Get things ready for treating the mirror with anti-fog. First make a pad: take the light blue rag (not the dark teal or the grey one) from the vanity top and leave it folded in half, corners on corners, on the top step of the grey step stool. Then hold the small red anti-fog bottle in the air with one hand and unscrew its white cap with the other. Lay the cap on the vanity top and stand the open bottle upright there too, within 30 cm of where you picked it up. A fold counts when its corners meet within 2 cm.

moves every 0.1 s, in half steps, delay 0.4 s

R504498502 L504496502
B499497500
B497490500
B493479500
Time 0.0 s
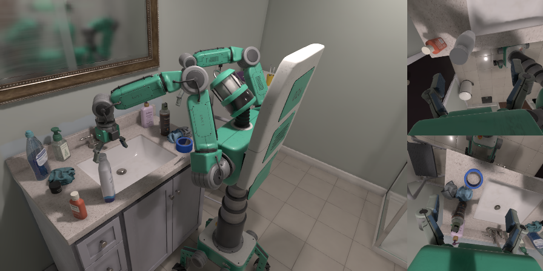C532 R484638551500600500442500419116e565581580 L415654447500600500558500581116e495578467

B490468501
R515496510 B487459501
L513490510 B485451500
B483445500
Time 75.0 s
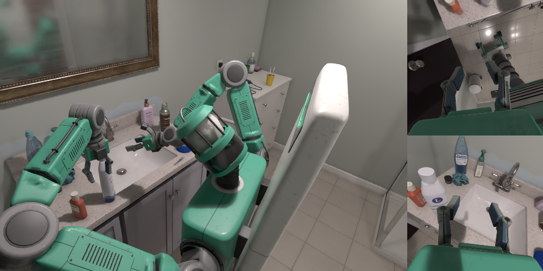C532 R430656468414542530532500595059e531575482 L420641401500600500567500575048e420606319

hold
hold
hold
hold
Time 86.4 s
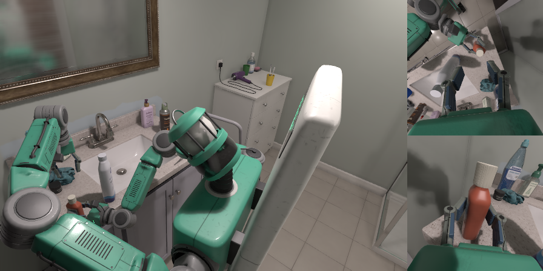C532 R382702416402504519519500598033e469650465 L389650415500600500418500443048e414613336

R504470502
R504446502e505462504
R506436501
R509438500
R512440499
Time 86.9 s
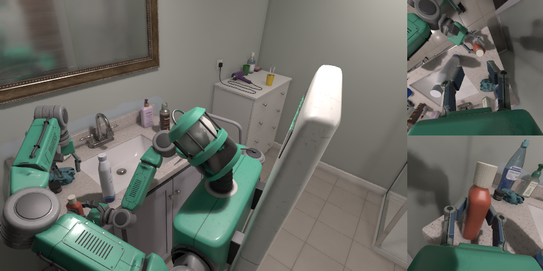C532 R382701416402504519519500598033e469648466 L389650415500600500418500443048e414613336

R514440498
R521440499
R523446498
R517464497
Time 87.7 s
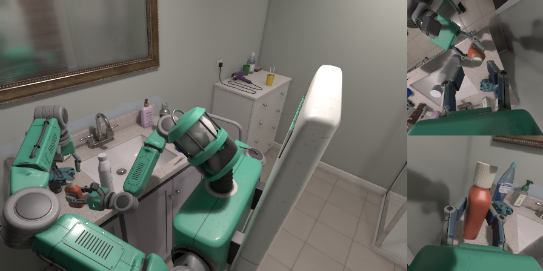C532 R387677415402504519519500598033e473632470 L389650415500600500418500443048e414613336

L503548499
L502554501
L502544501
L504526500
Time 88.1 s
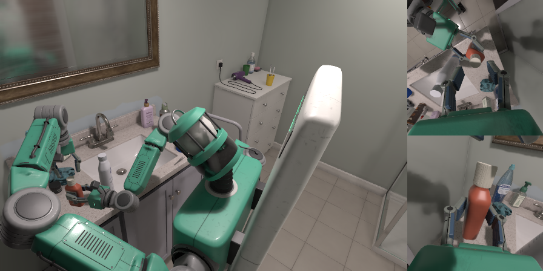C532 R387677415402504519519500598033e473632470 L388651415500600500418500443048e414614335

hold
hold
L504494502500500500460
L504496502500500500460
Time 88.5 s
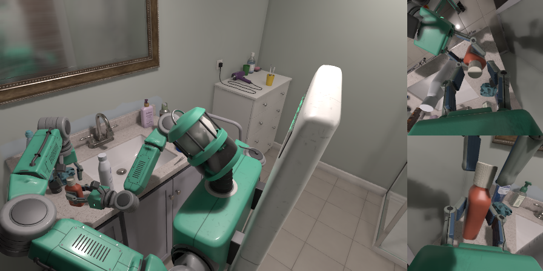C532 R387677415402504519519500598033e473632470 L388663415501600500418500443048e412618334

L504496500499500502460
L504496500499500502460
L503496499500500500490
L502496501500500500490
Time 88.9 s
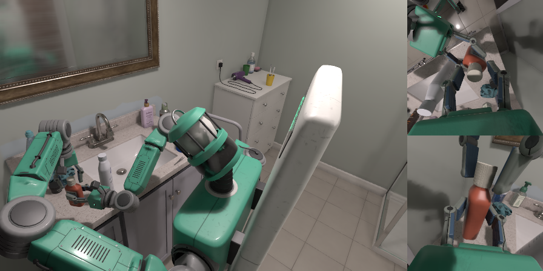C532 R387677415402504519519500598033e473632470 L388663415501600500418500443048e412618334

L502496501500500500490
hold
hold
hold
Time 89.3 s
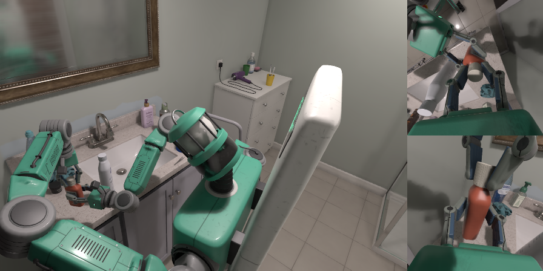C532 R387677415402504519519499598033e473632470 L388663415500600500418500443027e412618334

L503496499500492500500e496510503
L504496500500456500500e498504504
L504496502500416500500
L504496502500398500500
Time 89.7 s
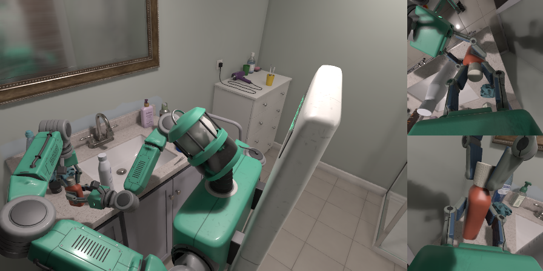C532 R387677415402504519519500598033e473632470 L388663415500600500418500443027e412618334

L503496499500394500500e506488505
L503496499499394502500
L503496499500396500500e506486510
L504496502500398500500
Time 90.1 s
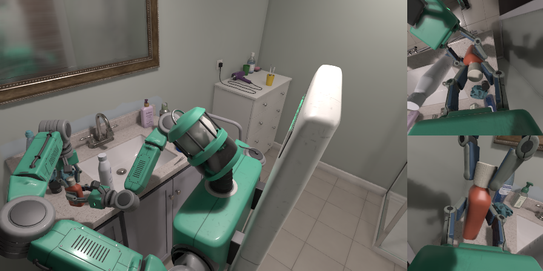C532 R387677415402504518518499598033e474631470 L388663415501600500447500415027e413615334

L503496499498396499500e509486509
L503496499498396499500
L503496499499396502500e509486509
L503496499499396502500
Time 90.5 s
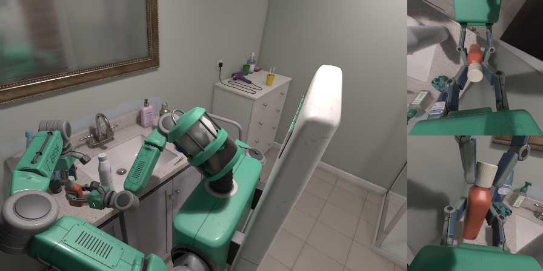C532 R387677415402504519519499598033e473631470 L388662415501600501523500403027e415612334

L503496499498398499500
R503496504 L503496499498398499500e512486512
L504494500500396500500
L504496500500396500500
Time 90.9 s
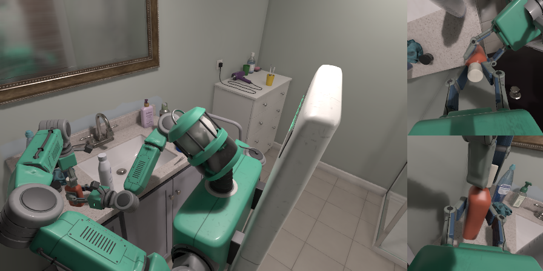C532 R387677415402503519519499598033e473632470 L388662415500600501590500457027e417607334

L504496500498398499500e515484516
L504496500498398499500
L504496500498398499500e516486514
L504496500500396500500
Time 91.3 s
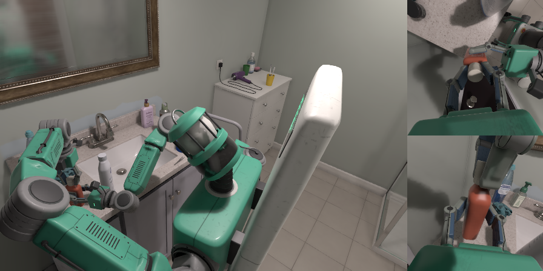C532 R387677415402503519519499598033e473631470 L388662415500600501597500524027e421602336

L504496500500396500500
L504496500498398499500e519486520
L506496501498398499500
L504496500500396500500
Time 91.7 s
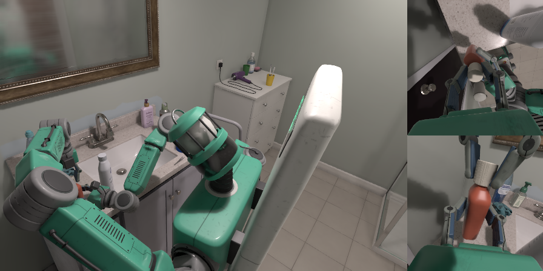C532 R387677415402503519519499598033e473632470 L388662415500600501543500590027e425598338

L506496501500396500500e523488522
L506496501500398500500
L504496500500398500500
L504496500500398500500
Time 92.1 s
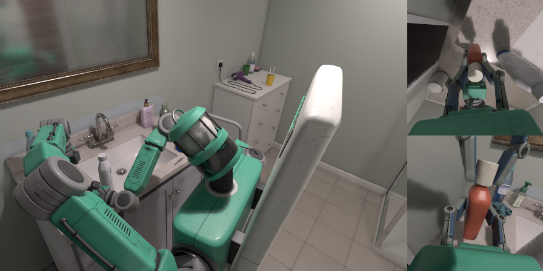C532 R387677415402503519519499598033e473632470 L388662415500600500467500594027e431593342

L506496501500404500500e518494526
L504496500500440500500
hold
L504498502500498500500
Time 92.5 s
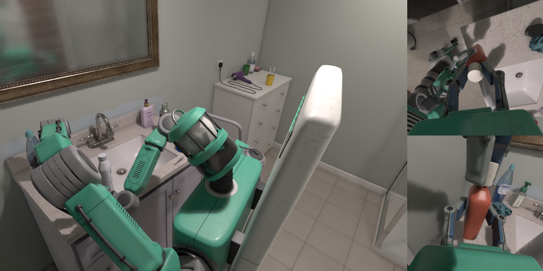C532 R387677415402503519519500598033e473632470 L388662415500600500415500552027e438589347

hold
L504494502
L504484500
L504476500
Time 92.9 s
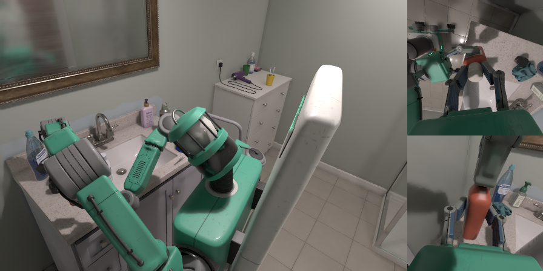C532 R387677415402503519519500598033e473632470 L388662415500600500402500518027e439588349

L504482500
L504492500
hold
hold
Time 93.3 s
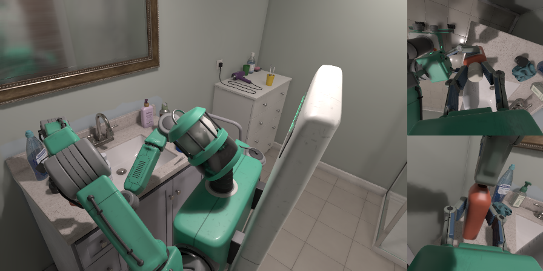C532 R387677415402503519519500598033e473632470 L388660415500600500402500518027e440588348

L504482502
L496470503500502500500
L461476517500514500500
L424494530500528500500
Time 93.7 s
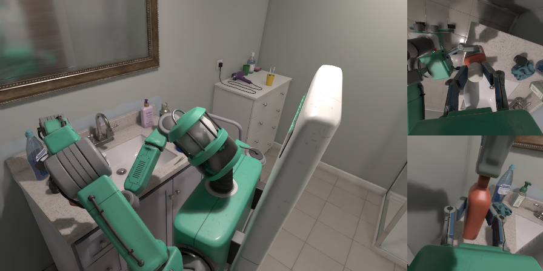C532 R387677415402503519519500598033e473632470 L388659415500600500402500518027e440587348

L410514535500534500500
L418530532499530502500
L438548524499518502500
L454568518
